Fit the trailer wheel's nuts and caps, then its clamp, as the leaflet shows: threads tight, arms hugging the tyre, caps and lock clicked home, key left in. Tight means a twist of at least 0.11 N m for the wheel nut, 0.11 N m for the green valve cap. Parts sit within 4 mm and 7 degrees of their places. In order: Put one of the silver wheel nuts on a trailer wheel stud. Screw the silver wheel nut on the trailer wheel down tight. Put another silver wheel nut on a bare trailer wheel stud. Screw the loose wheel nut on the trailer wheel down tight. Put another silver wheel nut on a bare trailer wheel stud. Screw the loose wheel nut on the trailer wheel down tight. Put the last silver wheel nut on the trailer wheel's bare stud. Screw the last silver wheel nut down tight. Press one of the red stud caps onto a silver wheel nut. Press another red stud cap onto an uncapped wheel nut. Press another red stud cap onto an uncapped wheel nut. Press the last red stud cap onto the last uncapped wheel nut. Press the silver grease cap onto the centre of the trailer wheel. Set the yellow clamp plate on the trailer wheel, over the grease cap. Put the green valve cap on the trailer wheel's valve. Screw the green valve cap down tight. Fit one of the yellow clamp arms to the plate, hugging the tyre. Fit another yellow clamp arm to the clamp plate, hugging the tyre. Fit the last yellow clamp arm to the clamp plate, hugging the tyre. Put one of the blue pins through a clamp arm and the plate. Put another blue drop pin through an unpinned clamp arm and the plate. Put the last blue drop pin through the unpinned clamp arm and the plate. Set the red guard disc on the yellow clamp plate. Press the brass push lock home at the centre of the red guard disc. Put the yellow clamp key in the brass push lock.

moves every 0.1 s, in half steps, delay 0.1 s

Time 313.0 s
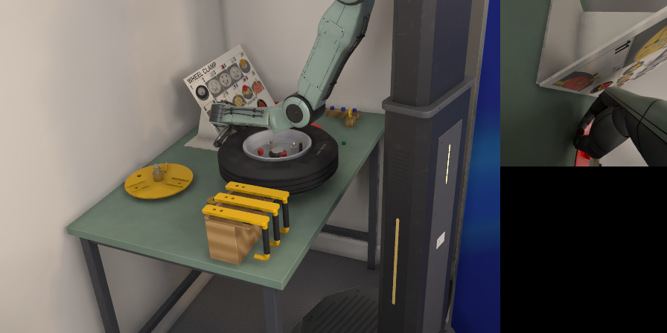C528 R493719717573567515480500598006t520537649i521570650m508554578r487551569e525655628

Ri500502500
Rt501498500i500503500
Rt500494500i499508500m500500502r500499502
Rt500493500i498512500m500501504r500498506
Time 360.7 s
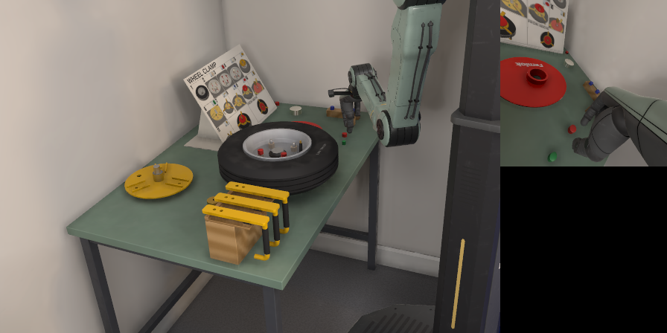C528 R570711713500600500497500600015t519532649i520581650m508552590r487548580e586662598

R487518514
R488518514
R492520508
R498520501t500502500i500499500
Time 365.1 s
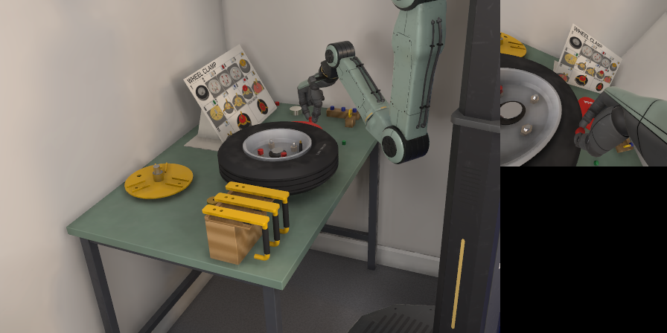C528 R533682670500600501446500584003t520541648i521573650m508554576r486552568e586664580

R444506426498480501500
R452512438498482501500
R468524460498486501500
R484534478499492503500
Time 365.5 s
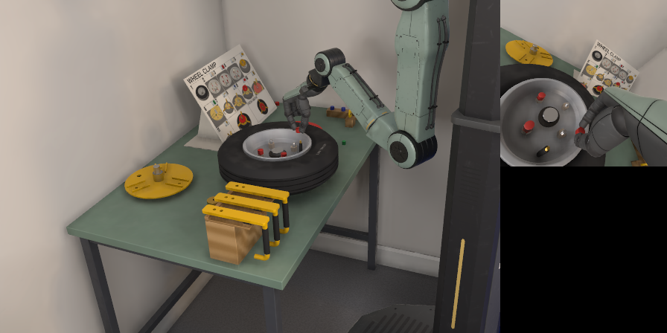C528 R521684655501600501434500575003t520541648i521573650m508554576r486552568e590664573

R494526492
hold
hold
hold
R496502500
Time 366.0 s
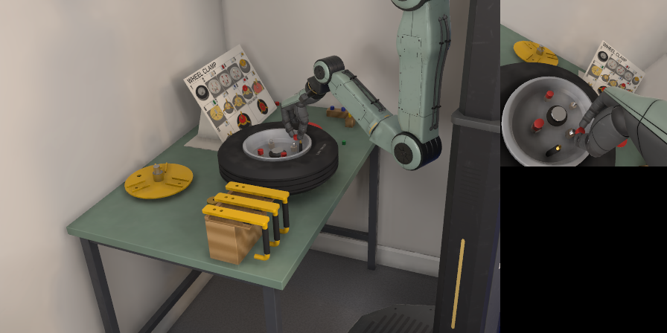C528 R520688654500600500433500574003t520541648i521573650m508554576r486552568e591664571

R492504497
R490504496
R492506497
R495506498
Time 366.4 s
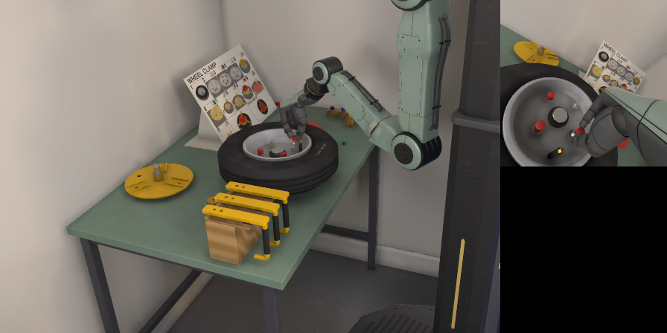C528 R519688653500600500433500574003t520541648i521573650m508554576r486552568e591664571

R497506499
R498506501
R500506500
R500504500
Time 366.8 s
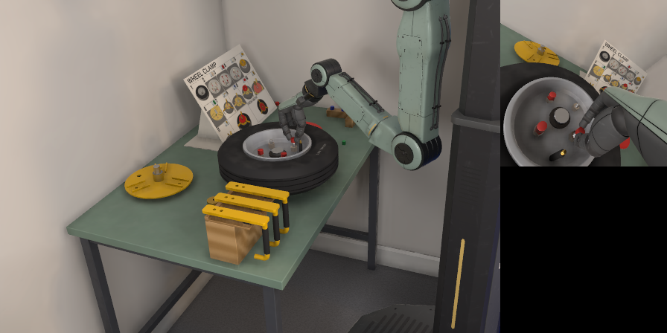C528 R518690653500600500433500574003t520541648i521573650m508554576r486552568e592664571

R500504500
R500504500
R500504500
R500504500
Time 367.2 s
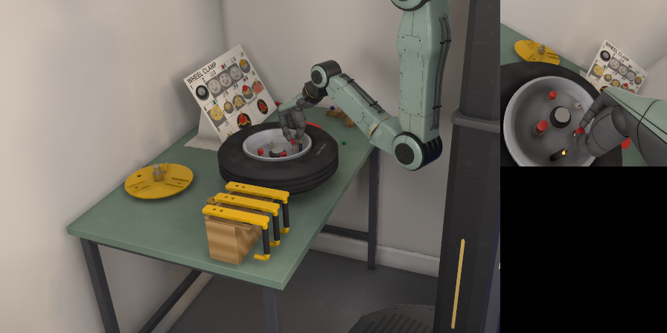C528 R518691653500600500433500574003t520541648i521573650m508554576r486552568e592664571

R500504500
hold
R500502500
hold
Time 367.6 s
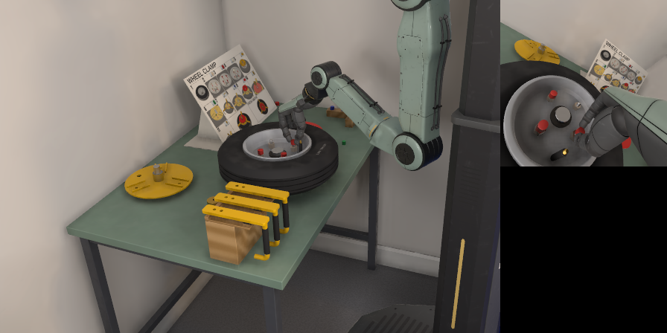C528 R518691653500600500433500574003t520541648i521573650m508554576r486552568e592664571

hold
Rt502515495i502485495
R500504500t503523491i504477491
R500508500
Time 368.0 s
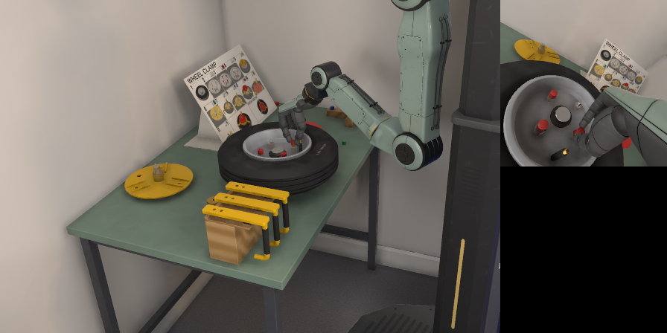C528 R518692653500600500433500574002t520541648i521572650m508554576r486552568e592664571

R500508500t503523492i504476491
R500508500
R500508500
R500510500
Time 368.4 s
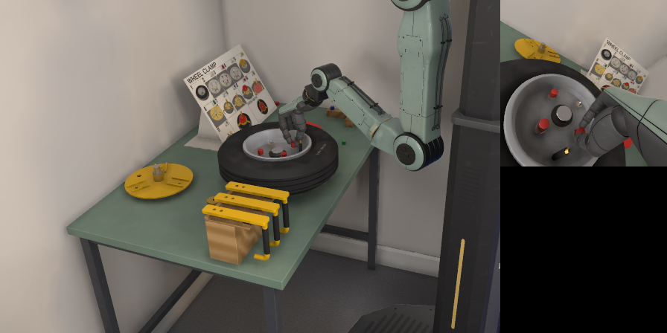C528 R518693653500600501433499574002t520541648i521572650m508554576r486552568e592664570

R500512500
R500512500
hold
hold
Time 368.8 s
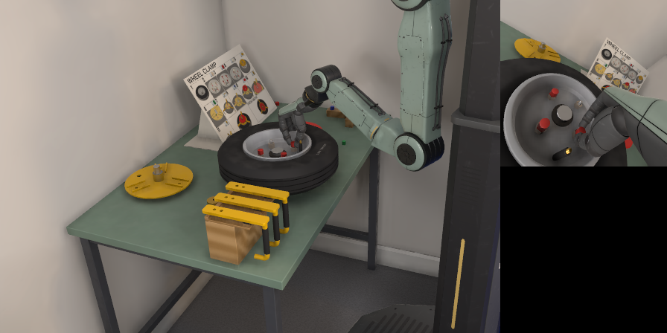C528 R518694653500600501433499574002t520541648i521571649m508554576r486552568e593664570

R502506499t502521493i503481493
R502504499t501509498i501492498
R500502500t500499500i500499500
R500498500i500501500
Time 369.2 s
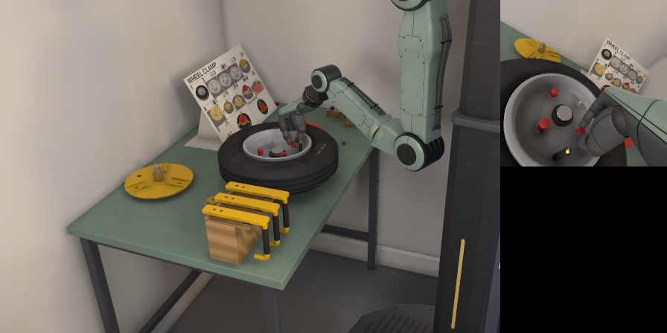C528 R518694653500600501433499574004t520540649i521572650m508554576r486552568e593664570

R500492500
R500484500t500500499i500501500
R500474500t501499500i500501500
R501468502500498500500
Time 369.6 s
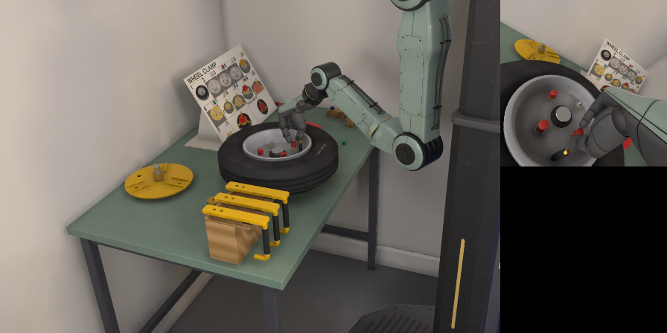C528 R518691653500600500433500574005t520539648i521573650m508554576r486552568e592664570

R505458513499494498500t500495500i499505500m500501504r500498505
R511452530501492497500t499494500i499506500m500500506r500499506
R521464559503488497500i499505500m500499509r501499506
R530480581504486494500m500499505r501499506
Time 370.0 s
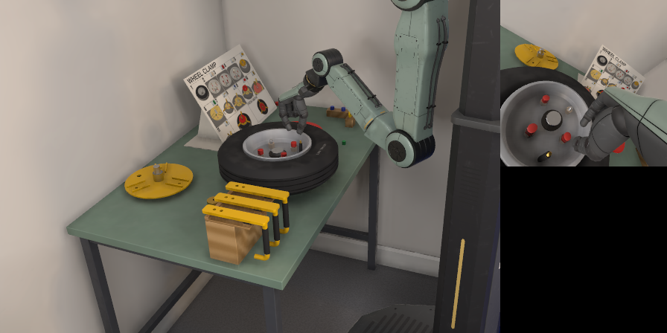C528 R520682658501600502429499571014t520533648i520579650m508554581r486551573e588664575

R537492591504484494500i500501500m500501504r500498505
R536498595507484495500m500500503r500499504
R536500595507484495500m500500503r500499502
R536498595507484495500
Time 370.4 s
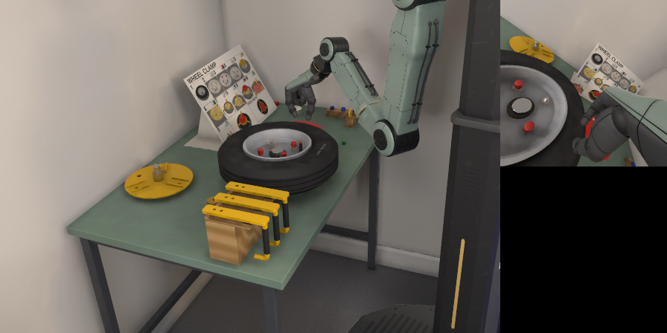C528 R528681681505600506420500560016t519532648i520581650m508553587r487549579e581663593

R538498595507486495500m500500502
R537500593507486497500
R536500594507484497500
R536498595507484497500
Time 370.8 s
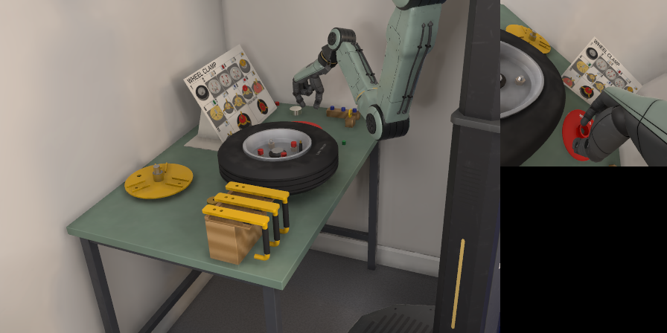C528 R536681699506599510414500551016t519532648i520581650m508553589r487548579e580660605

R538498595507486497500
R537500593507486497500
R532500586507486497500
R530502574507486497500
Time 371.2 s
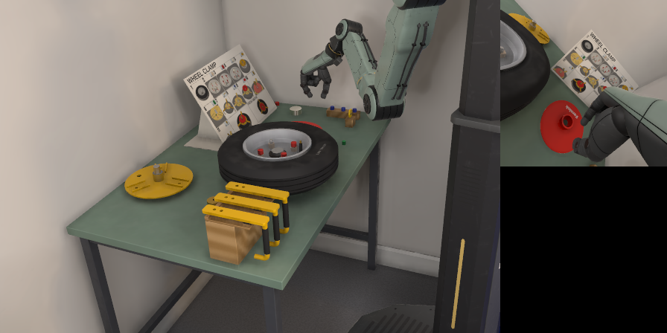C528 R544681721507599515409500541016t519532648i520581650m508553589r487548579e581653622

R524514555506490498500
R513524536504494500500
R506518515504496500500
R501506502
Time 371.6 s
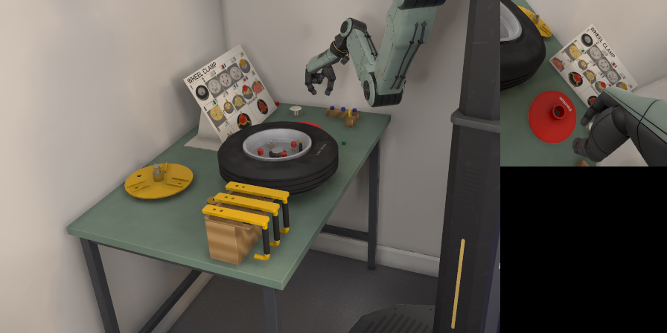C528 R548684732507598519406500534016t519532648i520581650m508553589r487548579e583647632

hold
hold
hold
B505500499
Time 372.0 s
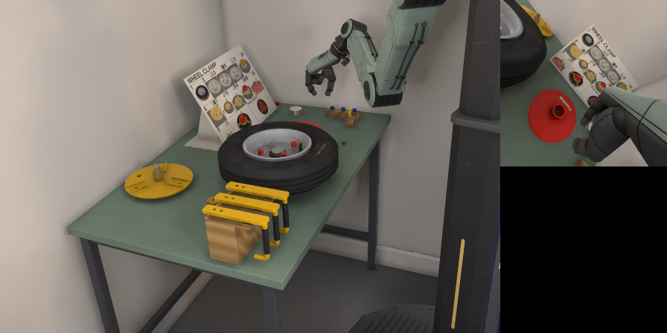C528 R548684732507598520406500534016t519532648i520581650m508553589r487548579e583647632

B514500497
B525500494
B534500492
B542500490
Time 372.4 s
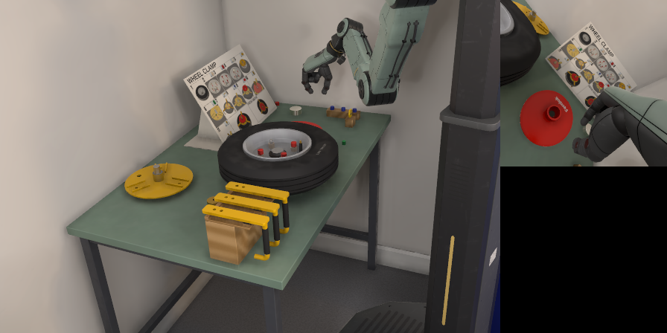C528 R543684738507598520406499535016t519532648i520581650m508553589r487548579e576647638

B549499488
B554499486
B557499487
B558499487
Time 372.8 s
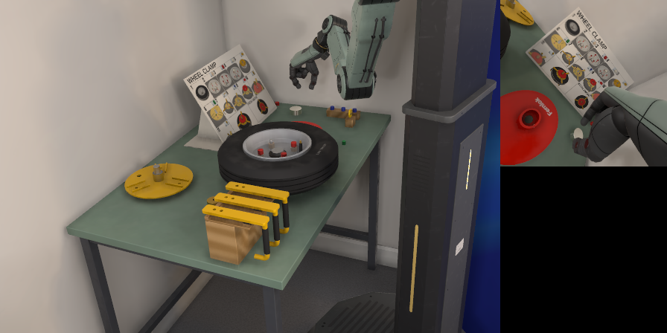C528 R534684753508598520408500538016t519532648i520581650m508553589r487548579e566647650

B559499487
B557499488
B552499489
B546500490
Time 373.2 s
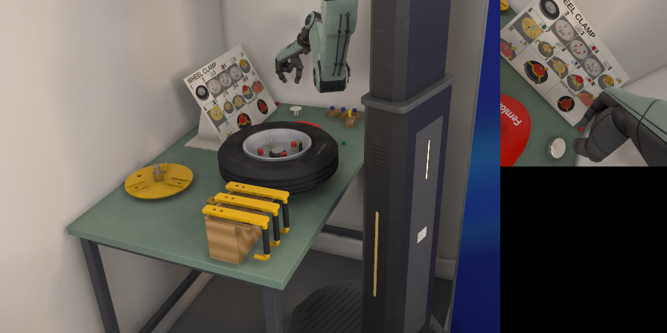C528 R521684775509598519409500542016t519532648i520581650m508553589r487548579e546647672

B539500492
B531500493
B522500494
R502498499500500500500 B512500497
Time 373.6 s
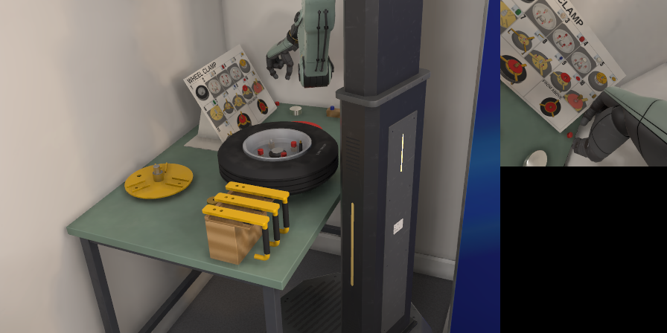C528 R514684786509598519410500544016t519532648i520581650m508553589r487548579e538647682

hold
hold
hold
R499500498
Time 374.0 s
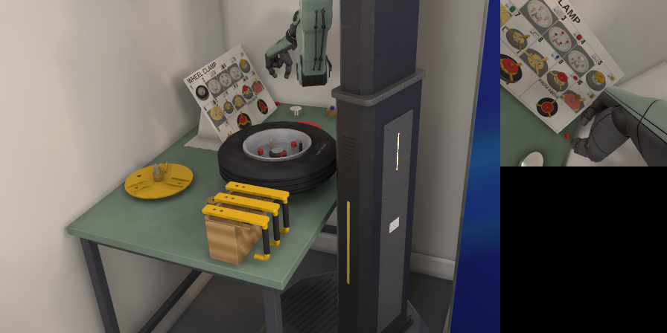C528 R514684786509598519410500544016t519532648i520581650m508553589r487548579e537647683

hold
hold
hold
hold
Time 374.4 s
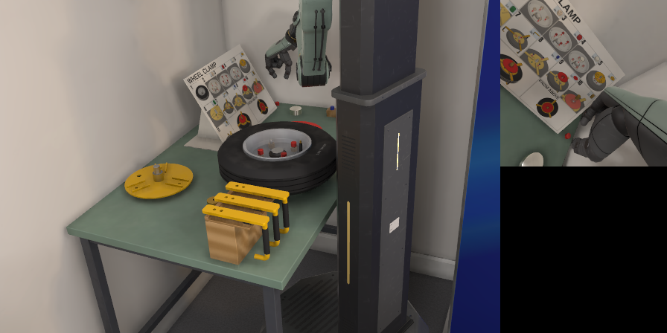C528 R514684786509598519410500544016t519532648i520581650m508553589r487548579e537647683

R500510500e500510500
R500528500e500528500
R500542500e500540500
R500546500e499542498
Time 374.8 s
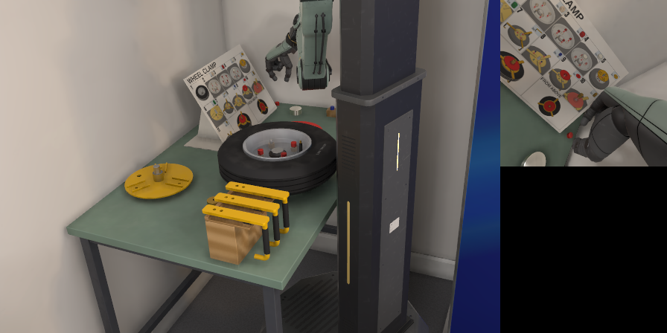C528 R514689786509598519410500544016t519532648i520581650m508553589r487548579e537650683

R500546500e499540498
R500538500e500540500
R500524500e501534502
hold
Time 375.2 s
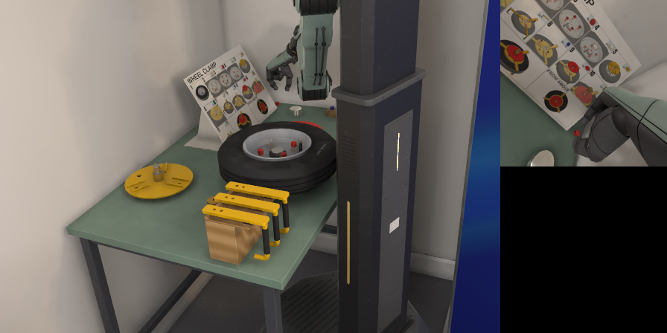C528 R514698786509598519410500544016t519532648i520581650m508553589r487548579e537659683

R500498500
hold
hold
hold
R497510519
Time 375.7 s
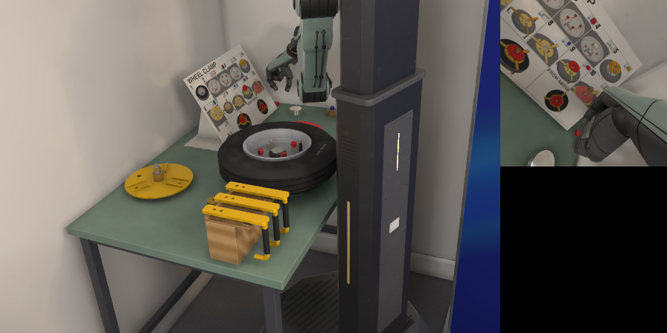C528 R514698786509598519410500544016t519532648i520581650m508553589r487548579e537661683

R497518538
R498522551
R498524551
R499526538
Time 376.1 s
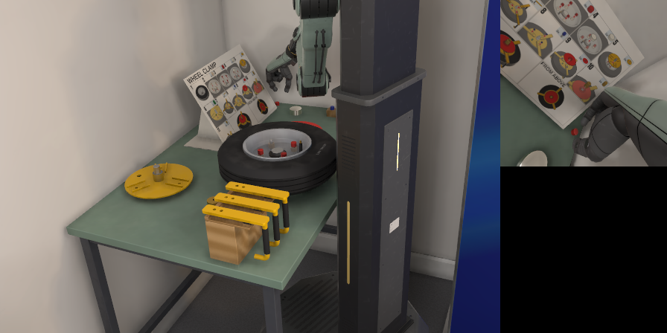C528 R514701793509598518410500544016t519532648i520581650m508553589r487548579e537656689

R499528522
R492534517
R488538518
R492524512
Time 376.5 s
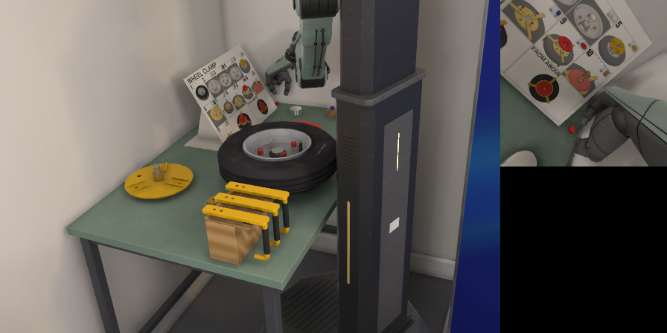C528 R513709800509598518410500544016t519532648i520581650m508553589r487548579e536651695

hold
R501500497
hold
R498502501
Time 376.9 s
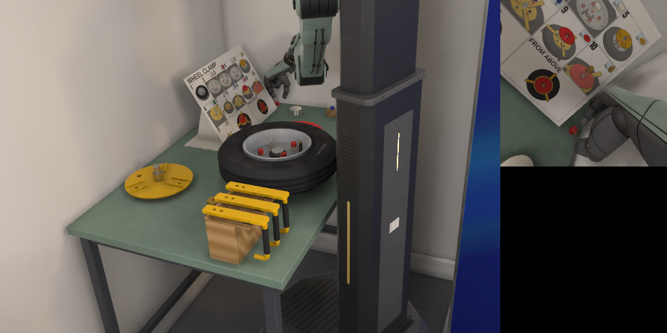C528 R512711801509598519410500544016t519532648i520581650m508553589r487548579e536651696

R492510508494500502500
R488518512489500505500
R489520509
R493522503497500503500
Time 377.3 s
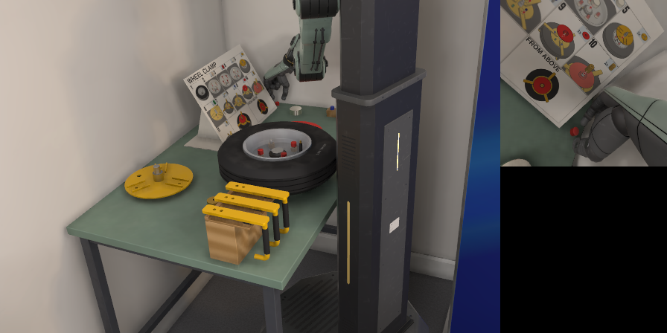C528 R510714802507599514410500544016t519532648i520581650m508553589r487548579e536646701

R496518502
R498512501t500501500i500498500
R500510500t500504500i500495500
R500510500
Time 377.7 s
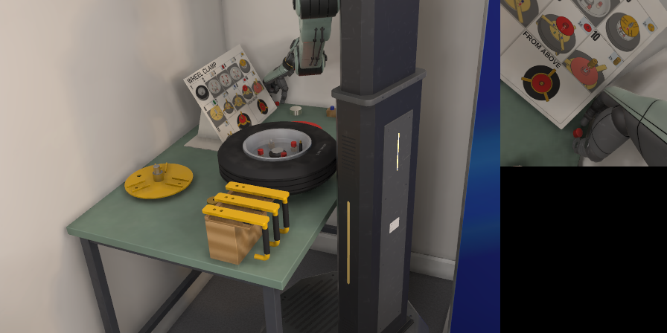C528 R509717803506599513410500544015t519532648i520580650m508553589r487548579e536644702

R500506500t500504500i500495500
Rt500503500i501495500
Rt500503500i501495500
Rt500503500i501494500
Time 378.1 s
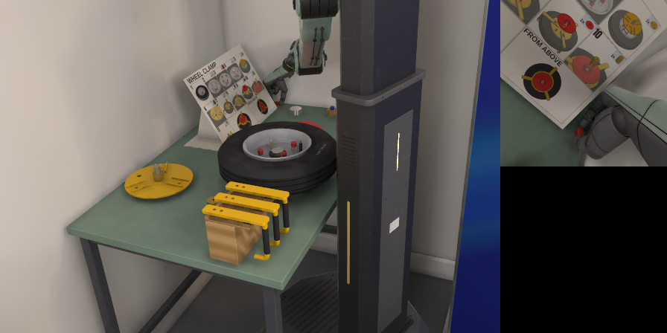C528 R509718803506599513410499544007t520537648i521574650m508553589r487548579e536644702

Rt500504500i501494500
Rt500501500i500497499
R502504499499500498500t501505498i501493497m500499498r500500499
Rt501509497i502490496m500500496r500500496
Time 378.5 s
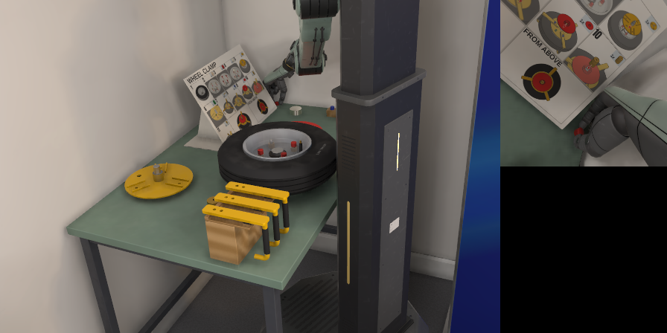C528 R509718803506599514410499544005t519538649i521572651m508553589r487548579e536644702

Rt501511497i502490497m500500496
R501502497m500500496r500500496
R501500497i501490497m500500496r500500497
Rm500500496r500500497
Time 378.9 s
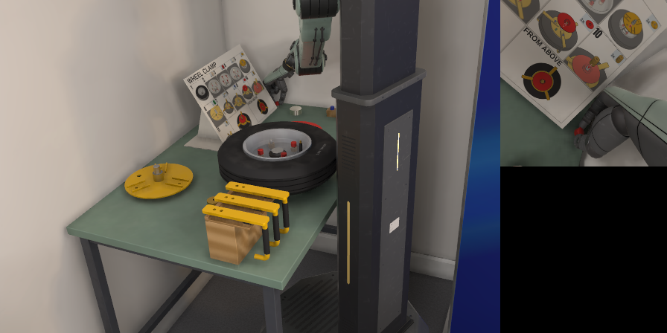C528 R510718803506599513410500544003t519539648i522571650m508553584r487548574e536644702

Rm500500496r500501497
Rt501507498i501493498m500500496r500501497
Rm500500497r500501497
Rt501504499i501496499m500501498r500501498
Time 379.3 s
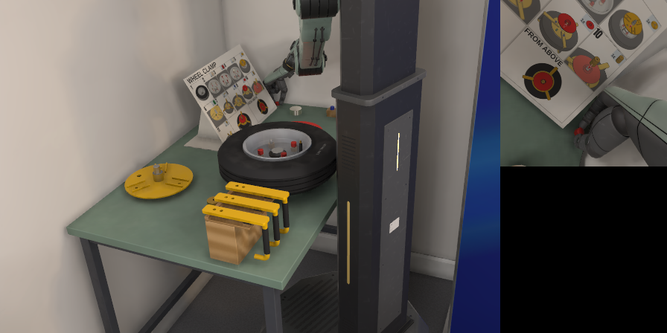C528 R510718803506599513410500544004t519539648i521571650m508553579r487549571e536644702

Rr500502499
Rm500500501r500501501
R500498500
R501496497
R508494494
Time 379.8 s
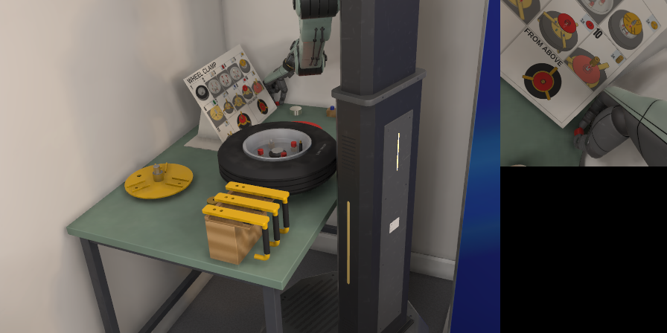C528 R510718803506599513410500544005t520539648i522571650m508553578r487551570e536644702

R516494491
R522494486
R527496477
R527496476i500495499m500500501
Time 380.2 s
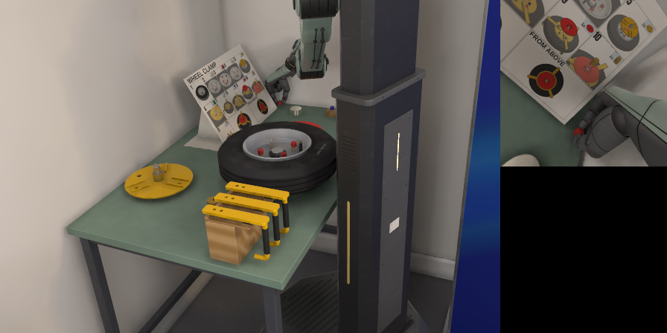C528 R513717801507599513410500544005t520539648i522571650m508553578r487551570e537647699

R521496478t501506498i501494498
R512498488t501507498i501492497m500500499r500500499
R505500496t501506499i501493498m500500498r500501498
Rt500504499i500496499m500500499r500500499
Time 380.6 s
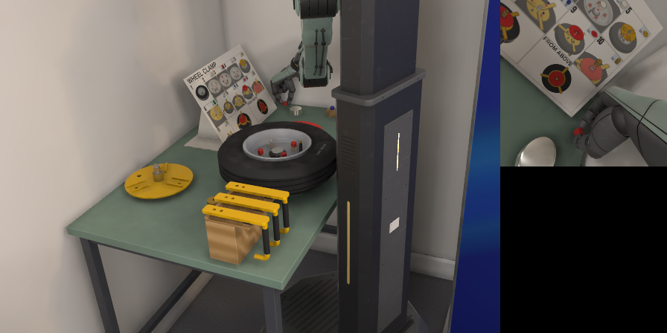C528 R517716796506599514410500544004t520539648i522571650m509553579r487551570e539652694

Rm500500501r500500501
R499498498
R502492495t501505499r500499501
R505482487
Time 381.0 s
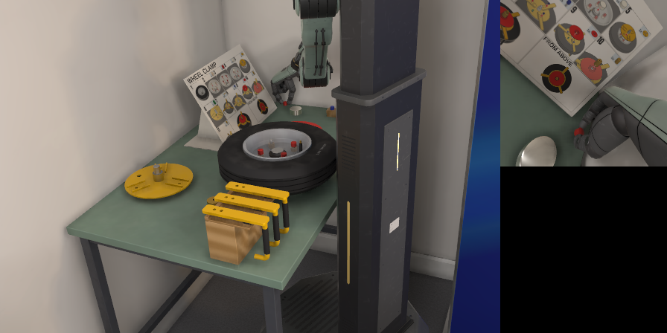C528 R517716796506599513410500544005t520538648i521571650m509553579r487551570e539652694

R505468476
R504454464i501495499
R506440452t501506498i501494498
R505430446t500508498i501492498m500500499r500501499
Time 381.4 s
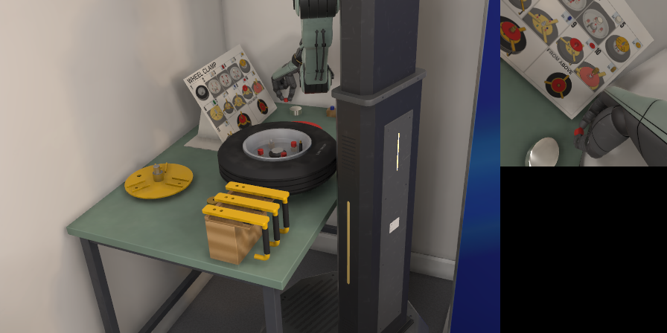C528 R518709791506599514410500544005t520539648i521572650m509553579r487550570e540657689

R505424441t500509498i501491497m500500498r500501498
R507422440t501510498i502490497
R508426442t502511497i502489496m500501498
R507430445r500501499
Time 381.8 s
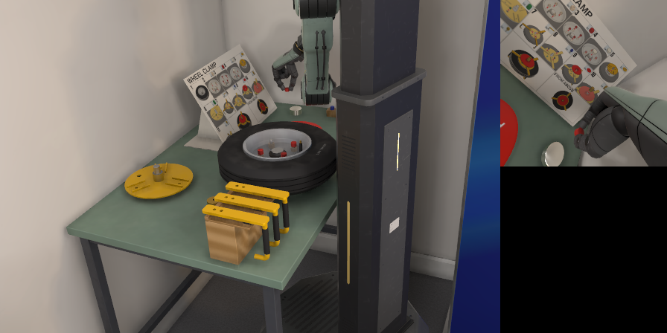C528 R520693778507599514410499544004t519539648i521571650m509553577r487551569e540663680

R505442455i501490497
R503456466
R503474481
R501490493
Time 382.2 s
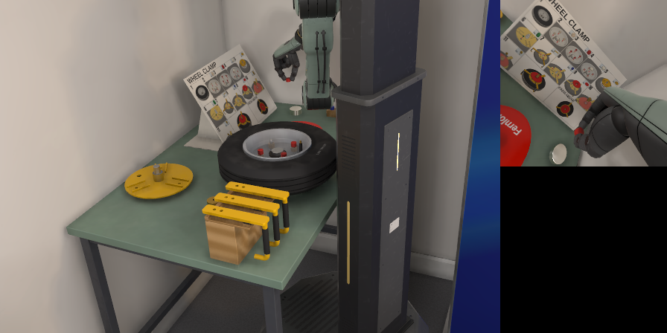C528 R521680768506599514410499544004t520540648i521571650m509554576r487552568e541665676

Rt501508498i502490497
Rt501505499i501494498
Rt501503499i501495499m500499501r500499501
R500494500m500499502r500499502e500494500
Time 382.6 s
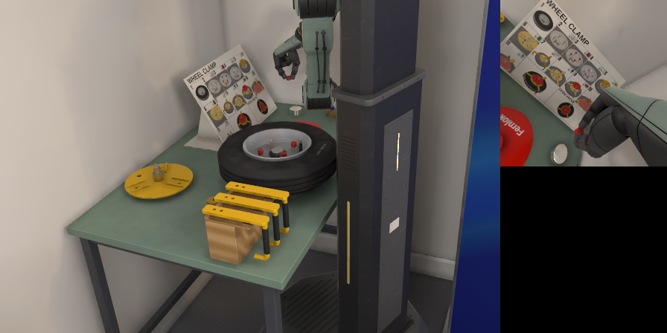C528 R521679767506599513410500544004t520539648i522571650m509554576r487552568e541664677

R500482500m500499503e500482500
R500466500t500505499r500499502e500468500
R500454500e499460503
R500452500e499458503
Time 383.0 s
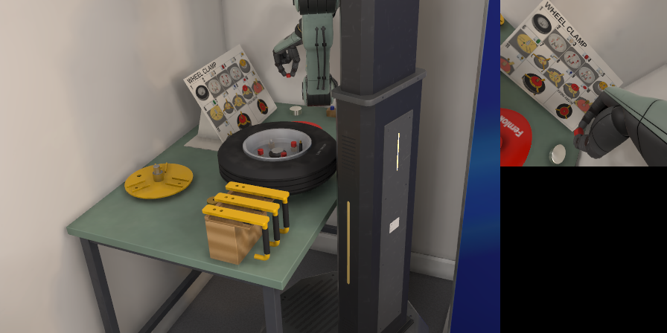C528 R521674767506599513410500544005t520538648i522571650m509553579r487551570e541661677

R500454500e499458503
R500458500e500460500
R500462500e499462498
R500462500e499462498
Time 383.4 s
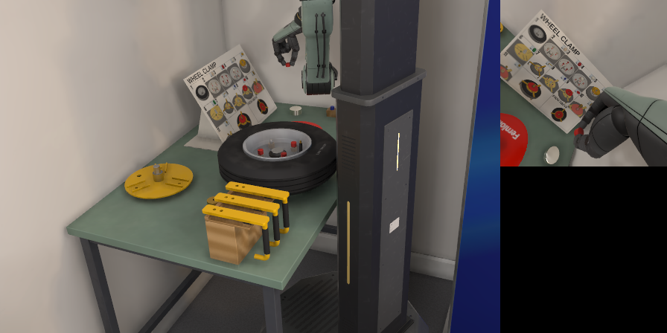C528 R521664767506599513410500544004t520539648i522571650m509553579r487550571e541651678

R500460500e499460498
R500460500e499460498
R500462500e499460498
R500470500e499462494
